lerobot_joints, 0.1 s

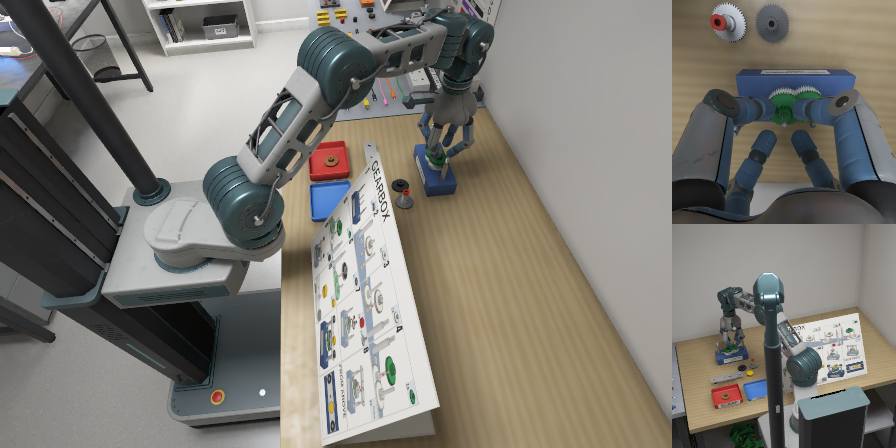R joints 13 -41 43 62 0 75 -18, 657 186 961, 0 0 -100, 70 71 0, 32, tips 0 -26 157, 25 0 157, 0 25 157, -25 0 157. Torso joints 580. Base. Camera 372 -467 1553, 1 61 -80, 99 -9 -5
{"j1.pos": 13.3, "j2.pos": -40.5, "j3.pos": 42.5, "j4.pos": 62.2, "j5.pos": 0.2, "j6.pos": 75.2, "j7.pos": -18.1, "grip.pos": 20, "thumb_x.pos": 0.0, "thumb_y.pos": -25.6, "thumb_z.pos": 157.5, "index_x.pos": 25.1, "index_y.pos": 0.0, "index_z.pos": 157.2, "middle_x.pos": 0.0, "middle_y.pos": 25.1, "middle_z.pos": 157.2, "ring_x.pos": -25.1, "ring_y.pos": 0.0, "ring_z.pos": 157.2, "t1.pos": 580.1, "forward.pos": 0.0, "left.pos": 0.0, "turn_left.pos": 0.0}

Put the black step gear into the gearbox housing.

{"j1.pos": 13.9, "j2.pos": -41.7, "j3.pos": 39.8, "j4.pos": 63.9, "j5.pos": 0.3, "j6.pos": 76.3, "j7.pos": -17.7, "grip.pos": 20, "thumb_x.pos": 0.0, "thumb_y.pos": -26.0, "thumb_z.pos": 157.2, "index_x.pos": 25.9, "index_y.pos": 0.0, "index_z.pos": 157.0, "middle_x.pos": 0.0, "middle_y.pos": 25.8, "middle_z.pos": 156.9, "ring_x.pos": -25.2, "ring_y.pos": 0.0, "ring_z.pos": 157.3, "t1.pos": 580.1, "forward.pos": 0.1, "left.pos": 0.0, "turn_left.pos": 0.0}
